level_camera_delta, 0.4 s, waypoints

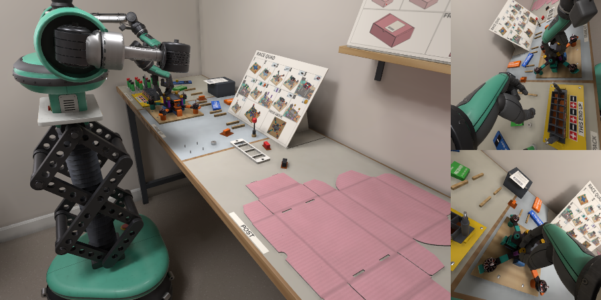R -282 402 1315, 1 100 0, 90 -1 43, 7, tips 15 35 124, 24 59 125, 6 56 124, -10 43 56, -22 42 51. L -361 309 1522, 1 100 0, -92 0 39, 21, tips 15 -22 125, 16 -72 125, 6 -44 75, -10 -40 66, -21 -39 60. Base. Camera 494, 0 47 88, 100 1 0

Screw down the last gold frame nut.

R500499500499500500507t500497500i500503501m500504500r500500500l500500500 L500500500500500500499t500500500i500501500m499500501r500500500l500500500 B500500500
